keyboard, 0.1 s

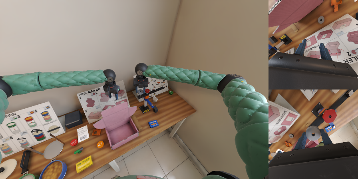R 51 568 569, 1 100 0, 100 -1 -7, 48. L -163 584 516, 0 100 0, -95 0 30, 46. Base. Camera 864, 0 69 72, 100 0 0

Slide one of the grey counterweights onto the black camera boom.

R> f3 x10
